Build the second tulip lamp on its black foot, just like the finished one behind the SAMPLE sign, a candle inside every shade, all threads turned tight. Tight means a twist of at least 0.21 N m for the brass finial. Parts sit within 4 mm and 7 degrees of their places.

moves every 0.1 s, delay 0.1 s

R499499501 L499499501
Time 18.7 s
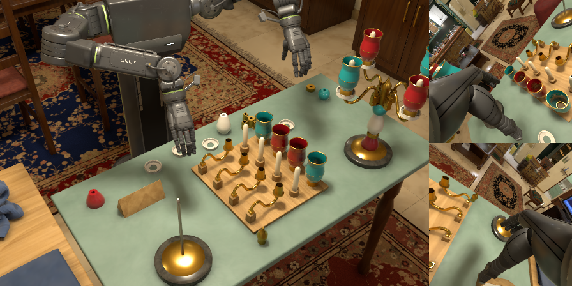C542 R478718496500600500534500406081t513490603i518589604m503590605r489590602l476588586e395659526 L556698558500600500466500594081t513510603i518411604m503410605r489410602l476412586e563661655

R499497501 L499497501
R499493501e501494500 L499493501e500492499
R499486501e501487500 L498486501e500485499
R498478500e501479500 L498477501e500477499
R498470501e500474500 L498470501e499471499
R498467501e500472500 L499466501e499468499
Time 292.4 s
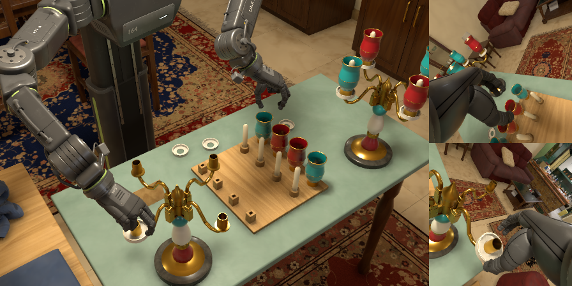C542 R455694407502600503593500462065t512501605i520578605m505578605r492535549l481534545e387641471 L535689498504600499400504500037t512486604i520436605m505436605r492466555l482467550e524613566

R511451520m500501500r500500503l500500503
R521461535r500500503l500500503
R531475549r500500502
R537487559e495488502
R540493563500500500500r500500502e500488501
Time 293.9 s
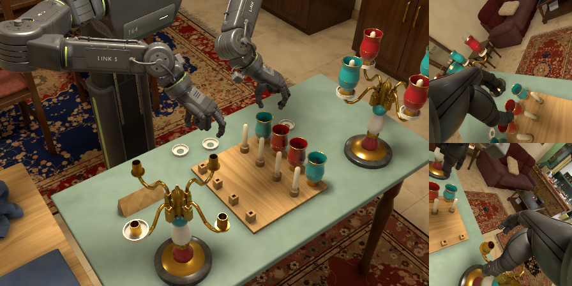C542 R493682470500600501593500462068t512499605i520579605m505580605r492534556l482533550e396627471 L535689498504600499400504500037t512486604i520436605m505436605r492466555l482467550e524613566

R493543560e513513497
R487548556500500500500
R483551553
R481552552
R480552552
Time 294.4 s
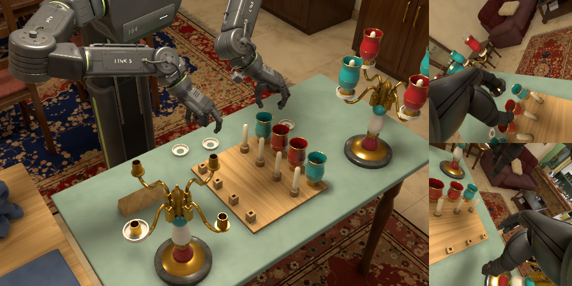C542 R489701492500600501593500462068t512499605i520579605m505579605r492534556l482533550e401635469 L535689498504600499400504500037t512486604i520436605m505436605r492466555l482467550e524613566

R480552552500499500500
R480552552e521539501
R480553552
R481553552
R481552552500500500500
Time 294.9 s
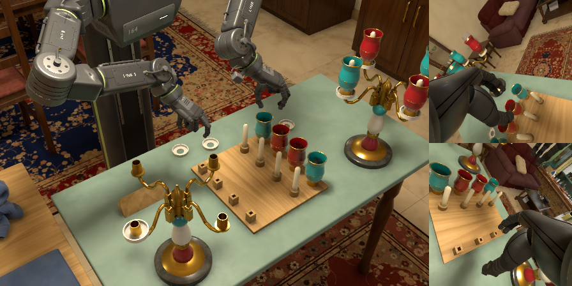C542 R481722511500600501593500463068t512499605i520579605m505579605r492534556l482533550e409651470 L535689498504600499400504500037t512486604i520436605m505436605r492466555l482467550e524613566

R480552552e524553514
R480552552e524554518
R480552551e522554523
R480552550e519554526
R482550546e511553528
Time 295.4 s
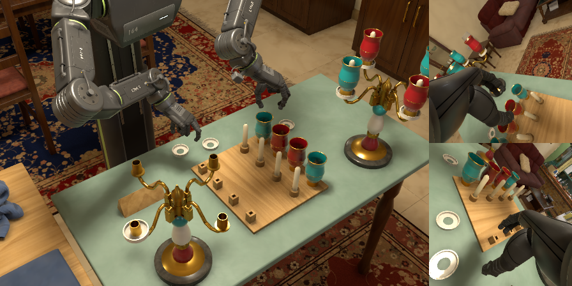C542 R473743531500600500593500462068t512499605i520579605m505579605r492534556l482533550e418673477 L535689498504600499400504500037t512486604i520436605m505436605r492466555l482467550e524613566

R485548539e499552529
R490542526e488544525
R494536515e483534520
R497524506499500500500e486520513
hold
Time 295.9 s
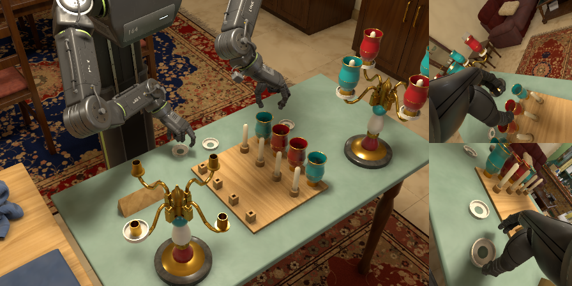C542 R469760541500600500593500463068t512499605i520579605m505579605r492534556l482533550e415689487 L535689498504600499400504500037t512486604i520436605m505436605r492466555l482467550e524613566

hold
hold
hold
R499507501
R498515502t500502500i500497500m500498500e493508505
R498521502501500499500t500508500i500491500m500492500
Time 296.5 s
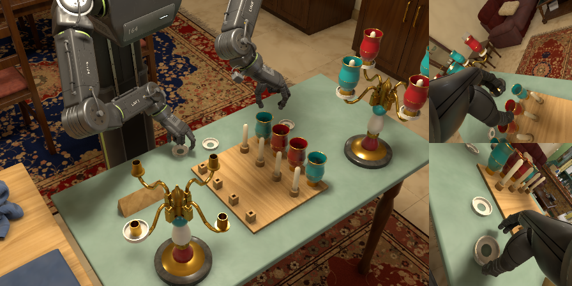C542 R469762541500600500593500463068t512499605i520579605m505579605r492534556l482533550e414691488 L535689498504600499400504500037t512486604i520436605m505436605r492466555l482467550e524613566

R499521501t500512500i500488500m500488500
R499515501t500505500i500499500m500496500
R500508500500500500500t500505500i500498500m500498500r500500499
Rt501508500i500496500m500498499r500500498l500500498
Rt501510500i500494500m500496499r500500497
